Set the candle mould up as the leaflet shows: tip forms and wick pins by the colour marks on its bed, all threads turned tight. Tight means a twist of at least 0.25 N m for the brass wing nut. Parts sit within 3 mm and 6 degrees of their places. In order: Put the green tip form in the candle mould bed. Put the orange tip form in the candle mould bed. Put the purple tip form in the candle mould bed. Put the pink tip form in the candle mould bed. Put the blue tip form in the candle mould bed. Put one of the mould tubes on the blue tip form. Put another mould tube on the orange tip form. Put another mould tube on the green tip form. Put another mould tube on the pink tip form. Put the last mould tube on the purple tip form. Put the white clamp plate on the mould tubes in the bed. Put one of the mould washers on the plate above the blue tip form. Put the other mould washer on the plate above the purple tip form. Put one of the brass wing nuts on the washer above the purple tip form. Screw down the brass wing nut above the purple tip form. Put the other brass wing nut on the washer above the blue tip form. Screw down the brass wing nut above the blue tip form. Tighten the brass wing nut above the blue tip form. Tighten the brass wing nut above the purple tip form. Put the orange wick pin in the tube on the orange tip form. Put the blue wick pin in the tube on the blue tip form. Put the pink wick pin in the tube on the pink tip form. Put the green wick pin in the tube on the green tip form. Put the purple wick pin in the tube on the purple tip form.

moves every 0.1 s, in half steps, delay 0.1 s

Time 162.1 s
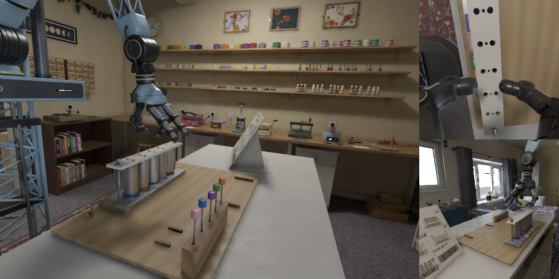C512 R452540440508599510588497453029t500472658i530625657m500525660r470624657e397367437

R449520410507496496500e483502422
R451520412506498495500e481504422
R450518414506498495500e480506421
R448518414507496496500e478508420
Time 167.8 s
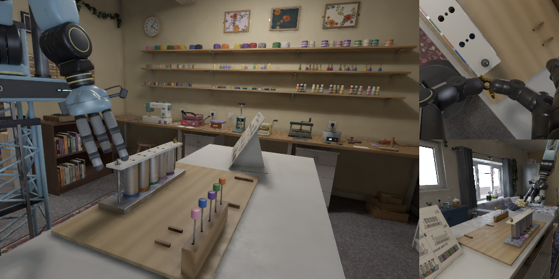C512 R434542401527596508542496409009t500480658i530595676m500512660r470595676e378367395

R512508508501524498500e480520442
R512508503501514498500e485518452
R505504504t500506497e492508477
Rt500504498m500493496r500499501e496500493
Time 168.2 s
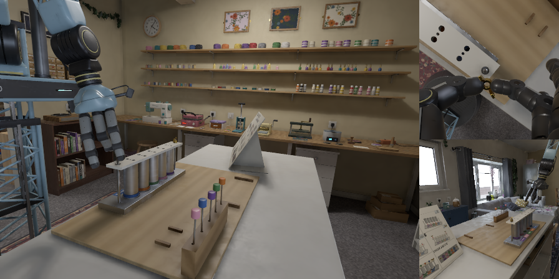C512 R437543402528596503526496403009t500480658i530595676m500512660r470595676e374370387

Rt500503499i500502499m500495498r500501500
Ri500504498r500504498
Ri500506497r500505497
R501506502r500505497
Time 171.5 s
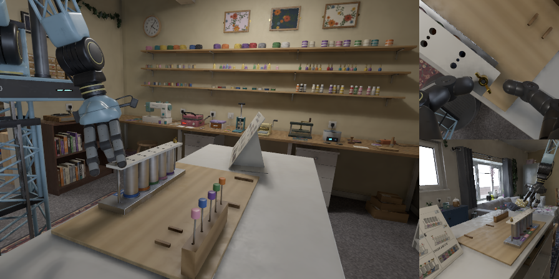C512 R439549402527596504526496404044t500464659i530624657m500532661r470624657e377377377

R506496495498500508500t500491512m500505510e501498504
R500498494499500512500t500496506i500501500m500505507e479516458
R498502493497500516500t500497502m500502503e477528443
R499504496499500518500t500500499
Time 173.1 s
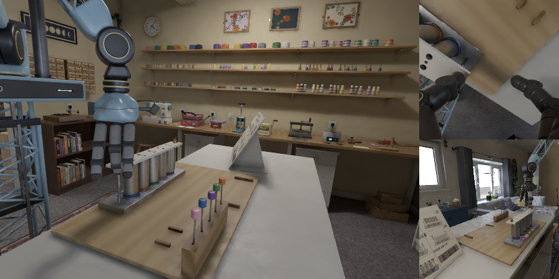C512 R445547389500600500526500403069t500452673i530625657m500545675r470624657e376389363

R458504529e496478522
R479504544t500499500e511484526
R504504549e524492524
R525502541t500496500e531504515
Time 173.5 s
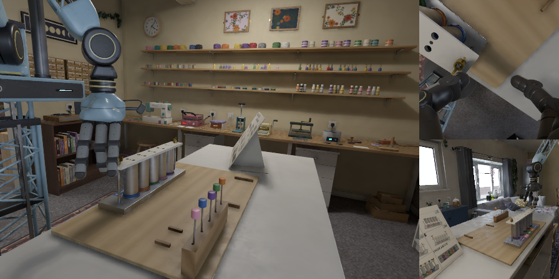C512 R437548393501600500527500404064t500457673i530625657m500545675r470624657e374385366

R543502523t500495500e530514505
R548502500e521520494
R541504475t500498500e506520485
R523502457e492516479
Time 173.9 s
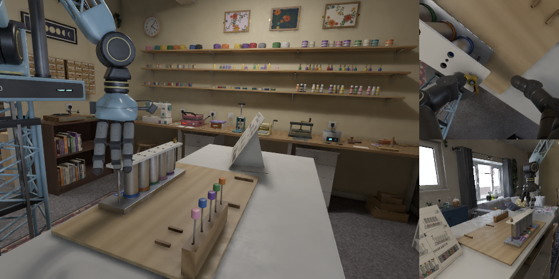C512 R444548398500600500527500404069t500452673i530625657m500545675r470624657e380387367

R498502451e477506479
R475502457t500503500e469496485
R455504474500500500500t500504500e468486495
R445504496t500504500
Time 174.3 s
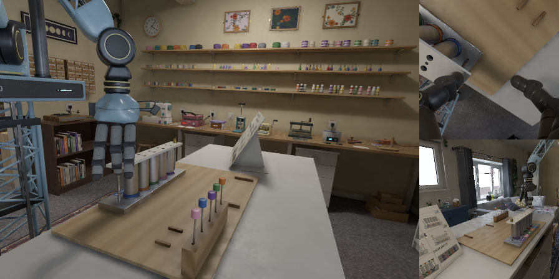C512 R446548389501600500526500403071t500450673i530625657m500545675r470624657e376389363

R453504524t500502500
R473504542
R498504549
R520502544t500497500
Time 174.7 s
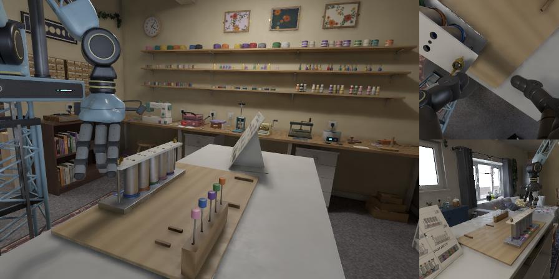C512 R437548392501600500527500404065t500456673i530625657m500545675r470624657e374385365

R542502527
R549502504t500496500
R544504480
R526504460
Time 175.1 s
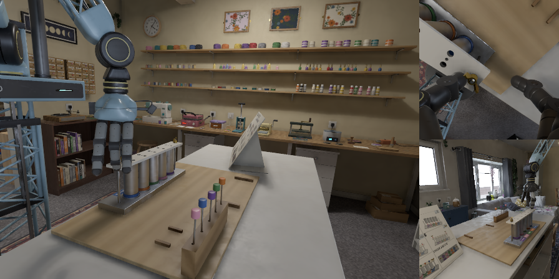C512 R443548398500600500527500404069t500453673i530625657m500545675r470624657e380387367

R502502452
R481502457t500503500
R460502472t500504500
R445504490t500505500e476476510
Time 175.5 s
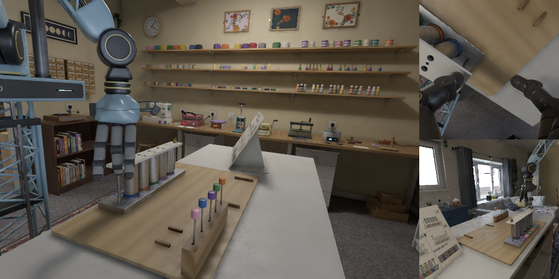C512 R446548390501600501526501404072t500449673i530625657m500545675r470624657e377390363

R449504516t500503500e490474520
R469504541
R494504550
R516502546t500497501
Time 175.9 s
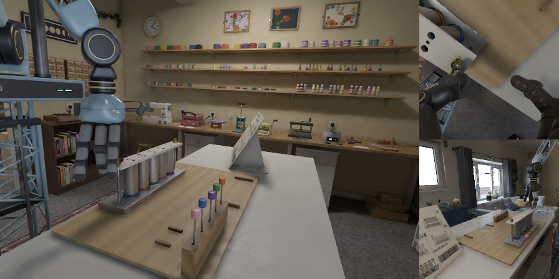C512 R437548392501600500526500404065t500457672i530625657m500545675r470624657e374386365

R537502532t500496501
R547502510
R546504484t500497500
R532504463
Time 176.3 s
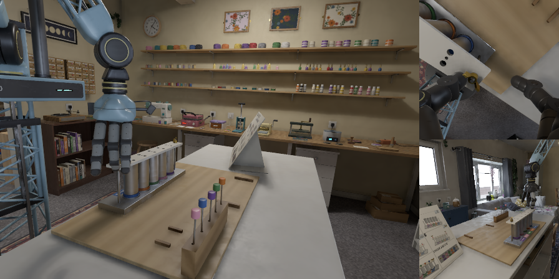C512 R443548398500600500527500404068t500453673i530625657m500545675r470624657e380387367

R508502452t500501499
R484502454t500503499
R463502468t500505499
R448504487t500506500
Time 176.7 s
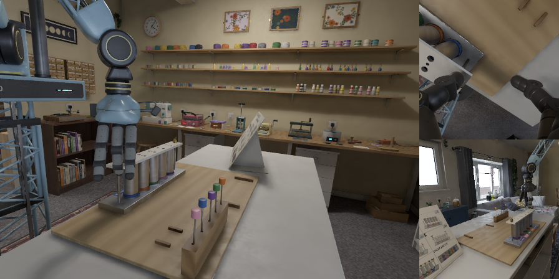C512 R446548390501600501527501404072t500449673i530625657m500545675r470624657e377390363

R450504512t500504500
R465504535e502476528
R487504550
R511502549t500497500
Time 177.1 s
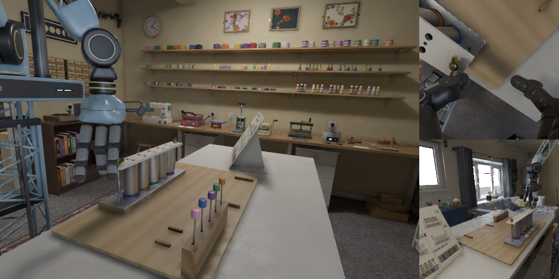C512 R437549391501600501526500404064t500457672i530625657m500545675r470624657e374386365

R533502537
R540500520t500496501
R523490513t500496501
R506478508
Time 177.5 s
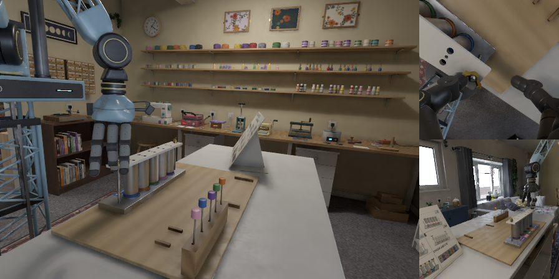C512 R442548398500600500527500404067t500454672i530625657m500545675r470624657e379387368

R498468506
R499470504
R499484502
Rt500501500
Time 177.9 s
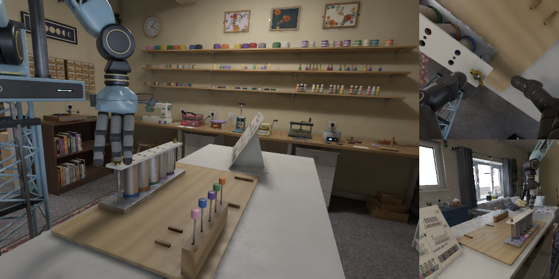C512 R442542399500600500527500404068t500453673i530625657m500545675r470624657e376383369

hold
hold
R500502500500486500500t500503496m500497496
R499502502498468499500t500506491m500493491
R498502501498446499500t500509486m500491486
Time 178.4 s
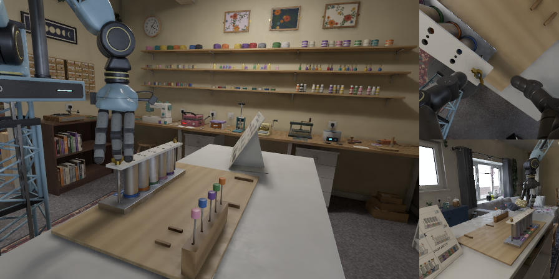C512 R443542400500600500531500405066t500454672i530625657m500544674r470624657e376384369

R497502503498432499500t500510488m500491489e490512478
R494504505498424499500t500508493m500491494
R496504505497422497500t500505497m500490498
R494502505497422497500t500503499m500489499
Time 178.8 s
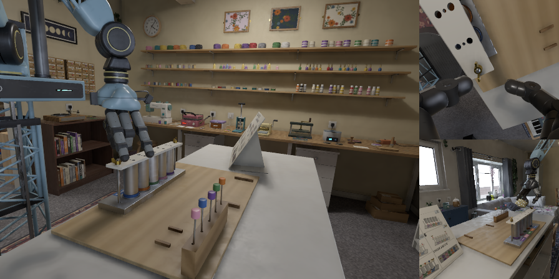C512 R442542400501600499571498429043t500466658i530625657m500532660r470624657e374386364

R495502503499424498500t500503501m500495500
R497502503499424498500t500505502m500495500
R495504503499422498500t500506501
R495504503501422498500
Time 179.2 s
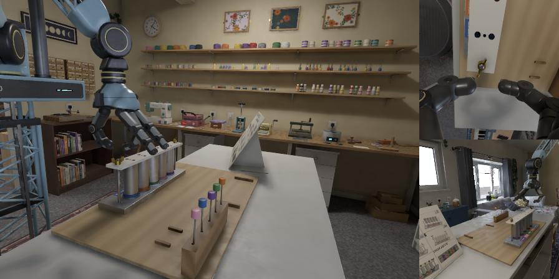C512 R441542401504600499598495480029t500470658i530625657m500523660r470624657e370391358

R497502503501422498500t500504500
R498504501501422498500t500504500
R497504503501428498500t500499500m500499500
R497504503501454498500t500501499i500498501m500496499r500498502
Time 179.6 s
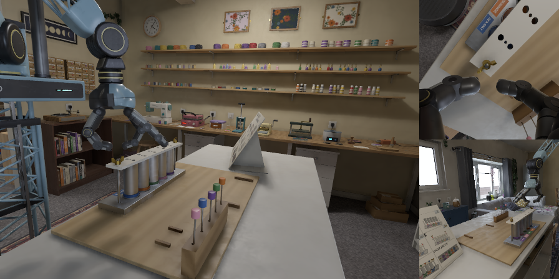C512 R441542402506600502592494538022t500475658i530625657m500520660r470624657e365397350

R498504501500480500500i500500499m500500501r500501500e489522480
R499502502500494500500i500500499m500499500e490526478
R500502500502498501500t500502500i500502499m500502500e488526478
R500502500502498501500i500501500m500501500e489524480
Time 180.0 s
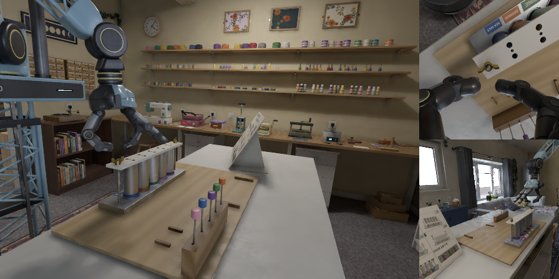C512 R440542402506600504582493557019t500476657i530624657m500519660r470625657e362403345

R500502500500496500500e491526481
R499504502500494500500e490534476
R496508507499494502500e485564458
R495512511501494502500e484598447
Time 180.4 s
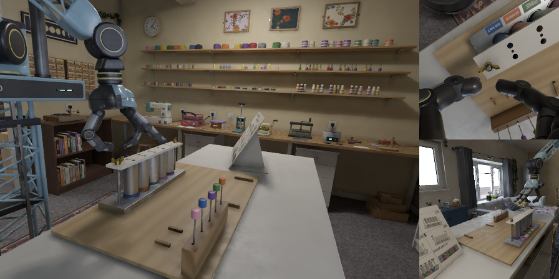C512 R440542402506600505580493560019t500477658i530624658m500520660r470624658e360409340

R497510510501492502500e478614441
R499504504500494500500i500501499e477616450
R500502500e476620455
R502498494499498498500e475624464
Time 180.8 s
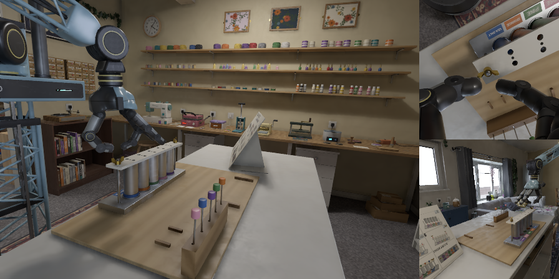C512 R440543404504600506577493564019t500477658i530624658m500520660r470624658e356432329

R503496488499500498500e475610472
Ri500502498e486564485
R501502498
hold
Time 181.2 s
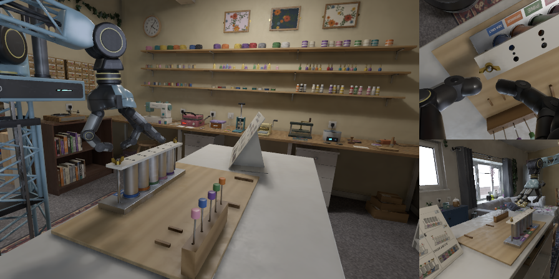C512 R440542402506600506577492563019t500477658i530623658m500520660r470624658e351453323

hold
hold
hold
hold
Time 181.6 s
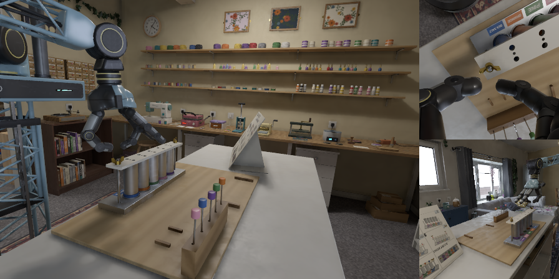C512 R440542402506600505577492564019t500477658i530623659m500520660r470624658e351453323

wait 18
Rm500501500
hold
hold
hold
hold
hold
Rm500499500
hold
hold
R501536502504498495500m500501500e492504498
R501542502m500501500e494502498
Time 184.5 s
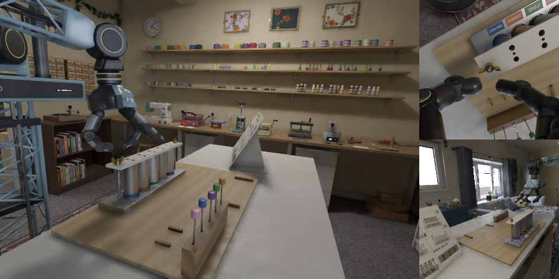C512 R440542402506600505577492564019t500477658i530623659m500520660r470624658e351453323

R498524499501500496500
hold
hold
hold
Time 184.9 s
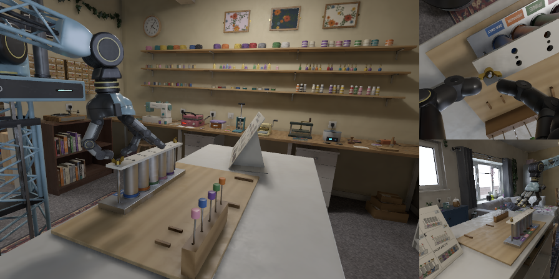C512 R440547402509599506576489564020t500477658i530623659m500521660r470624658e350454323

R502488501500502500500
R500470500500504500500
R500446500500506500500
R499428502500508500500e488458505
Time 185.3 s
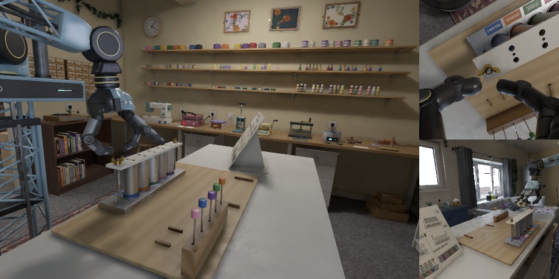C512 R440543402509599506577489562020t500477658i530623659m500521660r470624658e350451323

R499422502500510500500e486460504
R499424502500510500500
R502440501502508501500
R502460501501504502500
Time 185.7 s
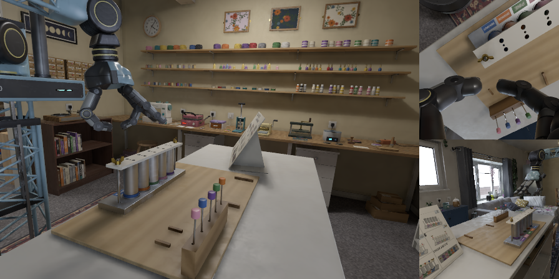C512 R440526402510599505582489557020t500477658i530623659m500521660r470624658e347442324

R500482500499502502500
hold
hold
hold
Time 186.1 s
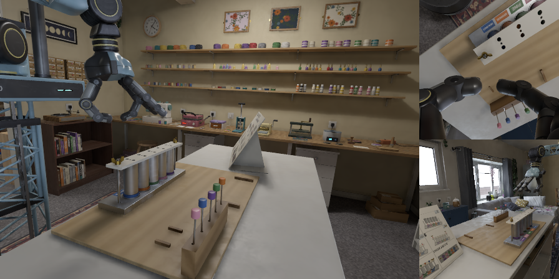C512 R440522402509599505582489556020t500477658i530623659m500521660r470624658e346438325

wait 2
R502502501
R504504501
R506504502499498498500e501492502
R508506502e501486502
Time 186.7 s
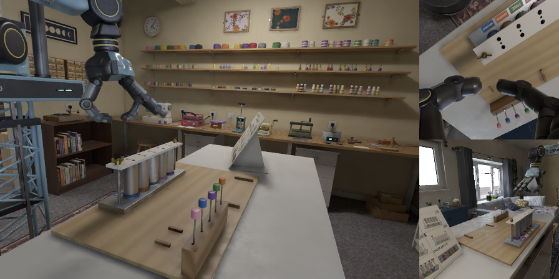C512 R441522402509599505582489556020t500477658i530623659m500521660r470624658e347438325

R508506502497498497500e507480506
R512508503497498495500e507482506
R512508503497496495500e508478509
R513508504497496495500e510476509
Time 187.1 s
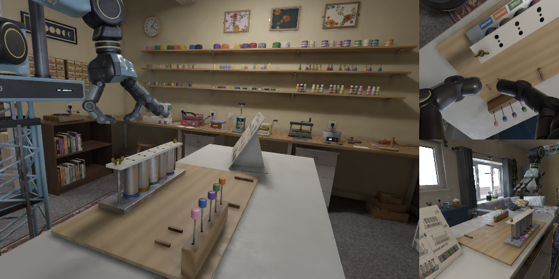C512 R443523403512599504581488557020t500477658i530623659m500521660r470624658e348435326

R515508505495494494500e512474510
R515510506496494493500e511472512
R517508505496494493500e513468514
R517508505494494492500e516466517
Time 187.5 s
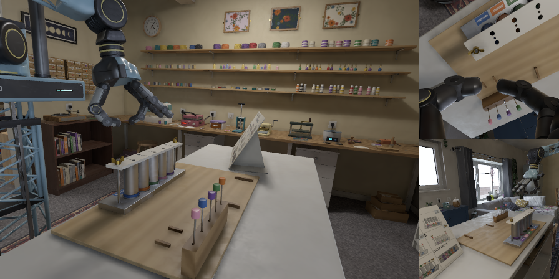C512 R446525404516599502578487561020t500477658i530623659m500521660r470624658e351430328

R519510506494492492500e514464517
R519510508495492490500e513460519
R519508506495490490500e516458523
R521508506495490490500e514458523
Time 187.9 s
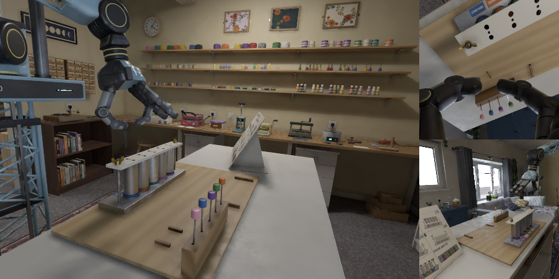C512 R450526405521598498574485565020t500477658i530623659m500521660r470624658e355422332

R521508508495490490500e515456525
R521506508495488490500e515454527
R521504508495486490500e514452529
R519504506495486490500e515450534
